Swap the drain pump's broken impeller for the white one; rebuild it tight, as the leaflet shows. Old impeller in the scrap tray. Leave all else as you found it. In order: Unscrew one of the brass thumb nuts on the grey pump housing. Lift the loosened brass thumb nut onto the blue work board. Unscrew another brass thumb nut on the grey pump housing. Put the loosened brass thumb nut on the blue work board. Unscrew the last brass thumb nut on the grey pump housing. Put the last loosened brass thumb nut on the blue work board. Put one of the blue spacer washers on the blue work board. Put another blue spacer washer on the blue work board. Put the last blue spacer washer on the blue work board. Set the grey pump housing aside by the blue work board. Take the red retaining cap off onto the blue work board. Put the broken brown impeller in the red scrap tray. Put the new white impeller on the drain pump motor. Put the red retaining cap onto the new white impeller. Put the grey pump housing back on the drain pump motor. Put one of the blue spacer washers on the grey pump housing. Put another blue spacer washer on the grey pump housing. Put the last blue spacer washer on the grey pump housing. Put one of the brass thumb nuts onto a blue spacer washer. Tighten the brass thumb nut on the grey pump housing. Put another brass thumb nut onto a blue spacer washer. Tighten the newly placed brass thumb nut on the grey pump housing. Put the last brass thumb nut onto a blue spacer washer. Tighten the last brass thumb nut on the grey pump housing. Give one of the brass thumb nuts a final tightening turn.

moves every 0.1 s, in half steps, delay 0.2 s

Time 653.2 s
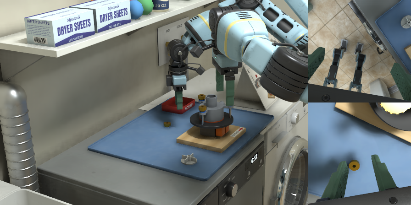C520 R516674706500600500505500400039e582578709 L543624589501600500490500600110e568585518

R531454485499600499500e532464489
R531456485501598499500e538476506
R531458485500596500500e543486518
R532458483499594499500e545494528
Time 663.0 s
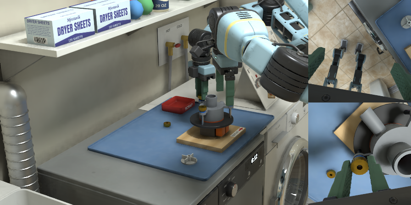C520 R537662695500600500555500417027e604590729 L543624589501600500490500600110e568585518

R500500500500380500500
R500500500500380500500
R499500499500382500500
R499500499500382500500
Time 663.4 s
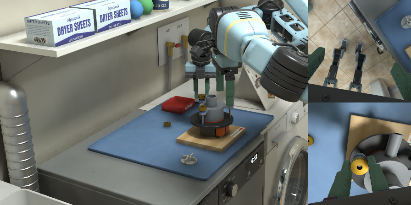C520 R537662695500600500600500491027e604593730 L543624589501600500490500600110e568585518

R500500500500380500500
R500500500500380500500
R500500500500398500510e499514504
R500500500500480500500
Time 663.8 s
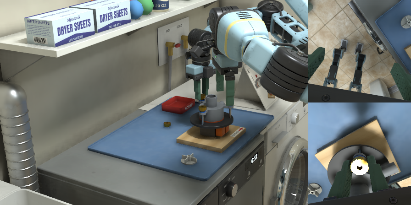C520 R536662695500600500569500572027e604596731 L543624589501600500490500600110e568585518

R500500500500570500500
R501500499500612500500
R499500499501618501500
R500500500500618500500e500492497
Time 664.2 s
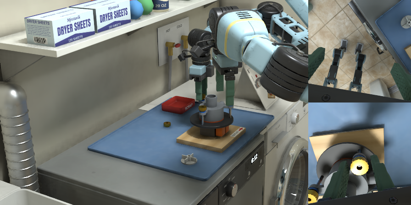C520 R537662695501600500556500583037e604597731 L543624589501600500490500600110e568584518

R500498500500620500500
R500500500500620500500
R500500500500618500500
R501500501500618500500
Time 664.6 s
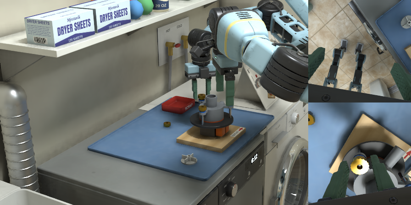C520 R537662695501600500600499508037e604594730 L543624589501600500490500600110e568584518

R500500500500620503500e501490496
R500500500501620501500
R500500500500618500500
R499498499499618501500
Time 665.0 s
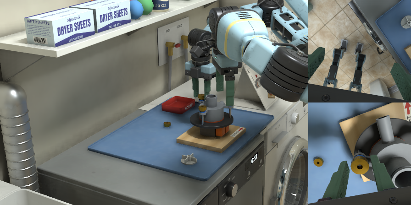C520 R536662695500600500568500427037e604591729 L543624589501600500490500600110e568584518

R500500500500618500500
R500500500500618500500
R500500500500620500500
R500500500500620500500e500476486
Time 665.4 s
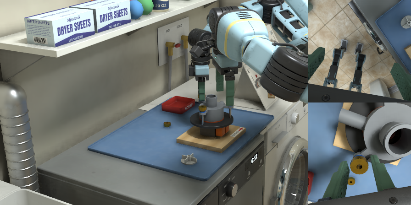C520 R536662695500600500497500400037e603586727 L543624589501600500490500600110e568584518

R500500500500618500500
R500500500500618500500
R500498500500618500500
R500500500500620500500
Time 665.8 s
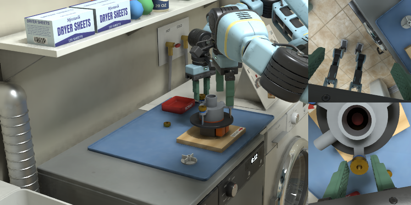C520 R536662695500600500414500449037e603580723 L543624589501600500490500600110e568585518

R500500500500620500500
R500500500500618500500
R500500500500610500500e490466466
R500500500500568500500
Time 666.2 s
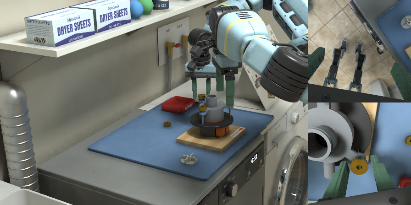C520 R536662695500600500403500525037e601571716 L543624589501600500490500600110e568585518

R500500500500524500500
hold
hold
R500500500500450500463
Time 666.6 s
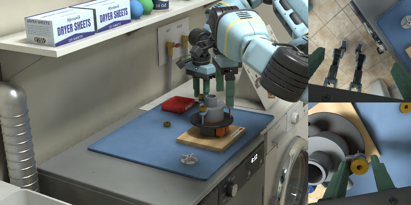C520 R536662695500600500438500578037e600566711 L543624589501600500490500600110e568585518

R500500500500400500500
R500500500500382500500
R500500500500380500500
R500500500500380500500
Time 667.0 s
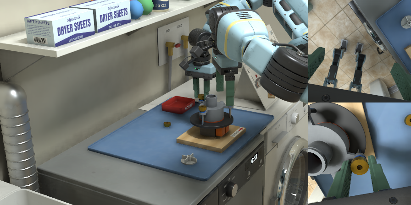C520 R537662695500600500414500551027e601570715 L543624589501600500490500600110e568585518

R500500500500382500500
R499500501500382500500
R499500501500382500500
R499500501500382500500
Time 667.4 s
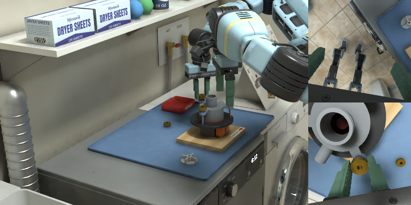C520 R537662695500600500407500465026e603578722 L543624589501600500490500600110e568585518

R499500501500380500500
R500500500500380500500
R500500500500382500500
R500500500500382500500
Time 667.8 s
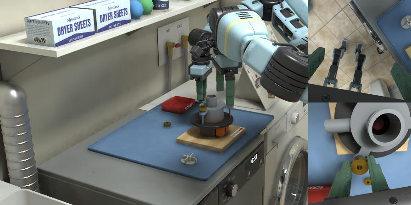C520 R537662695500600500459500409026e604585726 L543624589501600500490500600110e568585518

R500500500500380500500
R499500499500380500500
R499500499500382500500
R499500499500382500500
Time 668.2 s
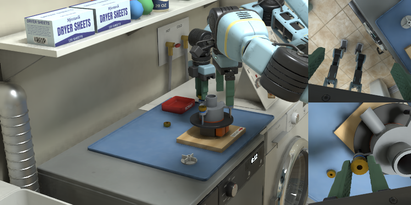C520 R537662695500600500555500417026e604590729 L543624589501600500490500600110e568585518

R499500499500380500500
R500500500500380500500
R500500500500382500500e499522507
R500500500500382500500
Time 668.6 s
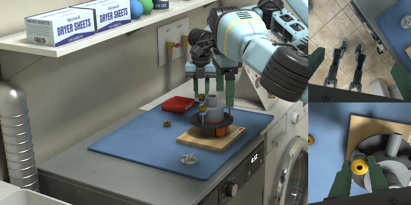C520 R537662695500600500598500480026e604593730 L543624589501600500490500600110e568585518

R499500499500380500500
R500500500500380500500
R500500500500398500510
R500500500500480500500
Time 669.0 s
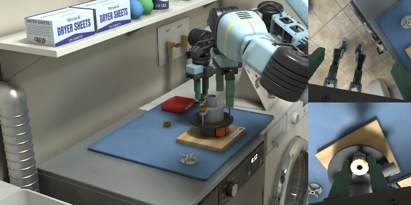C520 R536662695500600500569500572026e604597731 L543624589501600500490500600110e568584518

R500500500500570500500
R501500499500612500500
R500500500500618500500e500492497
R500500500500618500500
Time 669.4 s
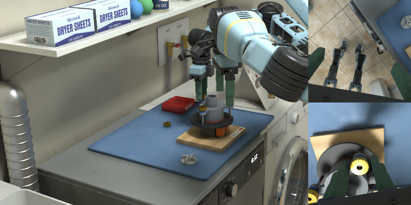C520 R536662695500600500547500588036e604597731 L543624589501600500490500600110e568585518

R500500500500620500500
R500498500500620500500
R500498500500618500500e500492497
R500500500500618500500
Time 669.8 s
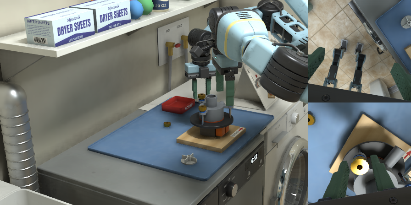C520 R537662695501600500600499508036e604594730 L543624589501600500490500600110e568585518

R500502500500620500500
R500500500501620501500
R500500500501618501500
R500500500500618500500
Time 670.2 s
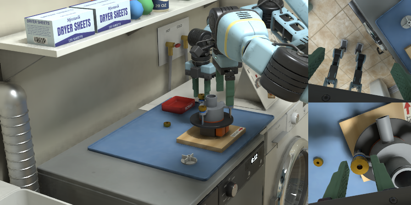C520 R537662695501600500576499435036e604591729 L543624589501600500490500600110e568585518

R500500500499618501500
R500498500499618501500
R500500500500620500500e498476487
R500500500500620500500
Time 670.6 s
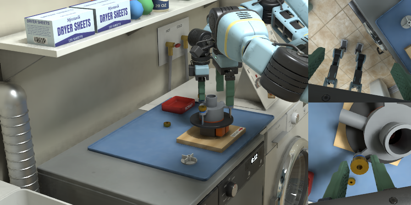C520 R536662695500600500486500401036e604586727 L543624589501600500490500600110e568585518

R500500500500618500500
R500498500500618500500
R500500500500618500500
R500500500500618500500
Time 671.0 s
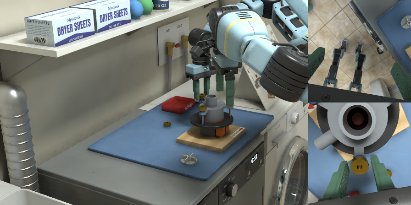C520 R537662695500600500414500449036e603580724 L543624589501600500490500600110e568585518

R500500500500620500500
R500500500500620500500e492464468
R500500500500610500500
R500500500500568500500
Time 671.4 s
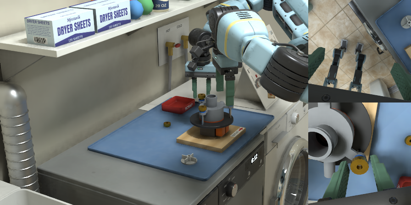C520 R537662695500600500403500525036e602572717 L543624589501600500490500600110e568585518

R500500500500524500500
hold
hold
R500500500500450500464
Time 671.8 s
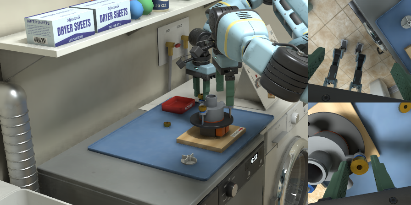C520 R536662695500600500438500578036e601567712 L543624589501600500490500600110e568584518

R500498500500400500500
R500500500500382500500
R500500500500382500500
R500500500501380499500
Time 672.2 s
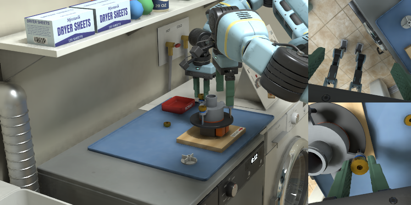C520 R536662695500600500414500551027e602571716 L543624589501600500490500600110e568585518

R500500500501380499500
R500500500500382500500
R499500501500382500500
R499500501500380500500
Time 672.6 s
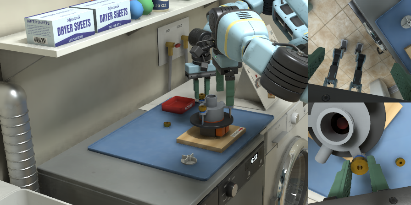C520 R537662695500600500407500464026e603579722 L543624589501600500490500600110e568584518

R499500501500380500500
R499500501501382499500
R500500500501382499500
R500500500500382500500e500528511
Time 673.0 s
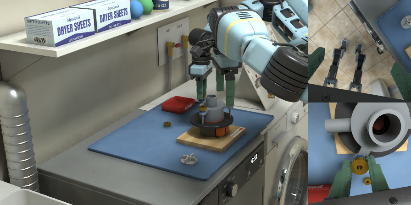C520 R537662695500600500470500405026e604586727 L543624589501600500490500600110e568584518

R499500499500382500500
R499500499500380500500
R499500499500380500500
R499500499500382500500
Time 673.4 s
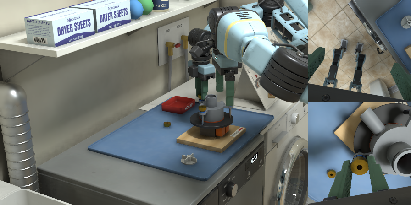C520 R537662695500600500545500411026e604591729 L543624589501600500490500600110e568585518

R499500499500382500500
R499500499500380500500
R499500499500380500500
R499500499500382500500
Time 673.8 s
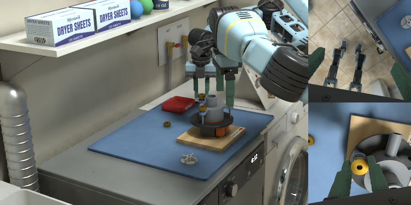C520 R537662695500600500600500491026e604594730 L543624589501600500490500600110e568585518

R501500499500382500500
R501500499500380500500
R501500499501396499510
R500500500501480499500e497502500
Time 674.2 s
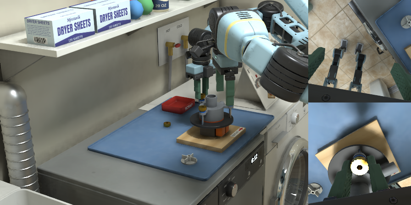C520 R536662695500600500569500572026e604597731 L543624589501600500490500600110e568585518

R500500500500570500500
R500500500500612500500
R500500500500618500500
R500500500499620501500e501494499
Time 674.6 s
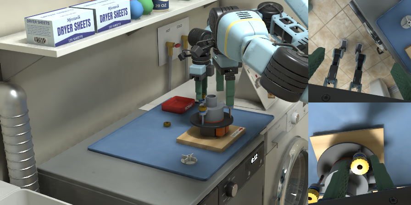C520 R537662695500600500556500583036e604597731 L543624589501600500490500600110e568585518

R500500500499620501500
R500500500500618500500
R500500500500618500500
R500498500500620500500e501488496
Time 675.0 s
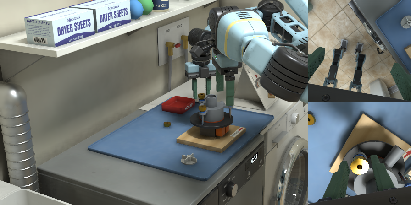C520 R537662695500600500600500508036e604595731 L543624589501600500490500600110e568585518

R500500500500620500500
R500500500500618500500
R500498500501618501500
R500500500501618501500
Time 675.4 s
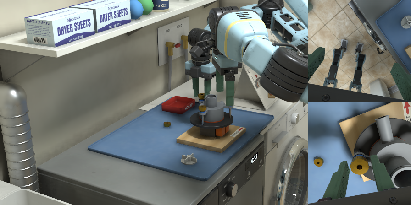C520 R537662695501600500568500427036e604592729 L543624589501600500490500600110e568585518

R500500500499618501500e500484492
R500500500499620501500
R500500500500620500500
R500500500500618500500
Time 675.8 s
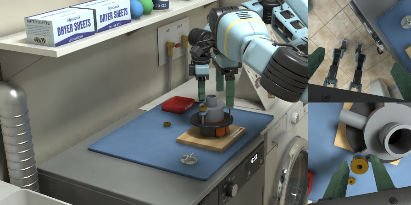C520 R537662695500600500486500401036e604587727 L543624589501600500490500600110e568585518

R500500500500618500500e495474485
R500500500500618500500
R500500500500618500500
R500500500500620500500
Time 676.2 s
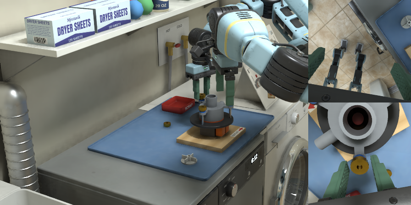C520 R537662695500600500414500449036e603581724 L543624589501600500490500600110e568585518

R500500500500620500500
R500500500500618500500
R500500500500610500500
R500500500500570500500e495482482
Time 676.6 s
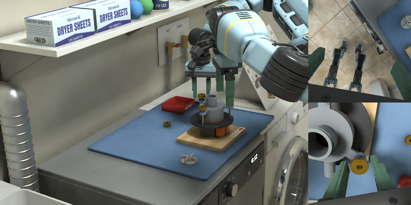C520 R537662695500600500407500536036e602573718 L543624589501600500490500600110e568585518

hold
hold
hold
R500498500500452500464
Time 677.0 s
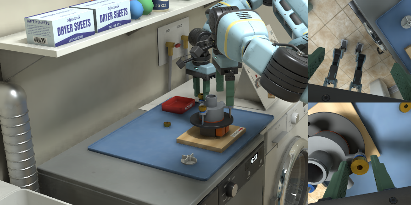C520 R537662695501600500438500578036e601568713 L543624589501600500490500600110e568585518

R500498500500406500500
R500500500500390500500
R500500500500388500500
R500500500500386500500
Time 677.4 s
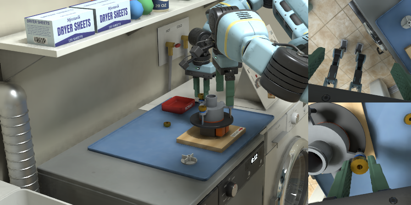C520 R537661695501600500415500553027e602571717 L543624589501600500490500600110e568585518

R500500500500386500500
R500500500500388500500
R500500500500388500500
R500500500500388500500
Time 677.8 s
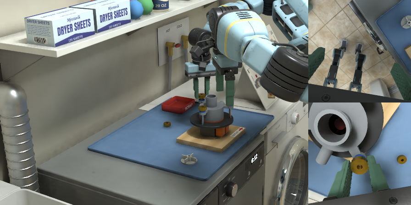C520 R537661695500600500402500481027e603579723 L543624589501600500490500600110e568585518

R500500500500388500500
R500500500501388499500
R500500500501388499500
R500500500500388500500
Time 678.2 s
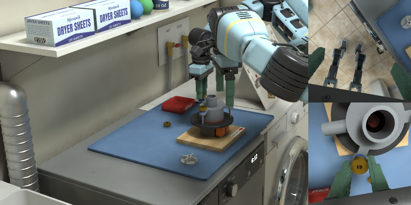C520 R537661695500600500459500409027e604585727 L543624589501600500490500600110e568585518

R500500500500388500500
R500500500501386499500
R500500500501386499500
R500500500500388500500
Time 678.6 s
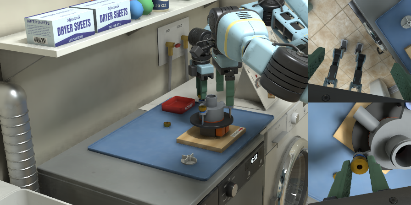C520 R537661695500600500541500409027e604590729 L543624589501600500490500600110e568585518

R500500500500388500500e500522508
R500500500500388500500
R500500500500388500500
R500500500500388500500
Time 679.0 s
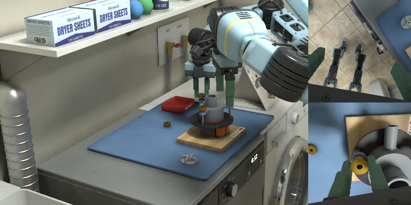C520 R537661695500600500596500470027e604594730 L543624589501600500490500600110e568585518

R500500500500388500500
R500500500500386500500
R500500500500386500500
R500500500500388500500
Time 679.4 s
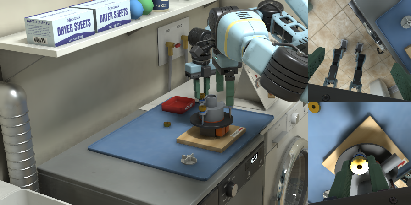C520 R537661695500600500586500552027e604596731 L543624589501600500490500600110e568585518

R500500500500388500500
R500500500501388499500
R500500500501396499500
R500498500500434500500
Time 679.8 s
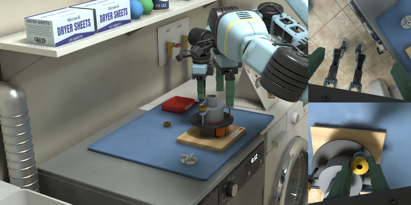C520 R537661695500600500528500596027e604598732 L543624589501600500490500600110e568585518

R500494500e499508501
hold
R500498500500500500500
R500500500
